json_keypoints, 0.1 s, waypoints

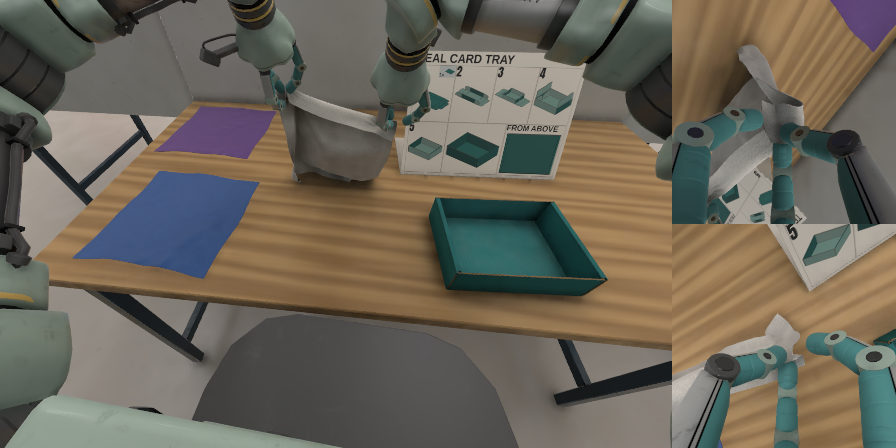R 627 -21 1015, 47 0 -88, -76 -51 -41, 16, tips 0 -6 145, 26 15 146, -8 9 146. L 624 196 1059, 48 1 -88, 43 87 24, 15, tips 0 5 144, 25 -15 146, -10 -7 145. Base. Head 9 49. Camera 104 13 1279, 65 10 -75, 15 -99 0
{"right": {"points": [569.6, -22.0, 1120.3, 640.2, -12.3, 1022.1, 612.9, -30.6, 1007.3], "thumb": [0.0, -6.1, 145.0], "index": [26.1, 15.5, 146.4], "middle": [-7.7, 8.6, 146.2]}, "left": {"points": [566.9, 195.1, 1164.1, 631.5, 211.4, 1062.8, 616.6, 181.1, 1054.4], "thumb": [0.0, 4.7, 144.3], "index": [25.4, -14.6, 146.5], "middle": [-9.7, -7.4, 144.8]}, "base": [0.0, 0.0, 0.000], "head": [0.149, 0.849]}

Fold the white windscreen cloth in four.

{"right": {"points": [547.0, -34.8, 1099.1, 603.9, -28.9, 993.0, 586.7, -39.9, 985.5], "thumb": [0.0, -0.5, 142.1], "index": [26.1, 15.6, 146.4], "middle": [-0.6, 0.2, 141.2]}, "left": {"points": [544.3, 182.1, 1143.3, 597.2, 191.9, 1035.5, 588.2, 174.4, 1031.4], "thumb": [0.0, -2.0, 140.6], "index": [25.7, -14.8, 146.6], "middle": [-0.8, -0.2, 139.6]}, "base": [0.0, 0.2, 0.000], "head": [0.152, 0.850]}
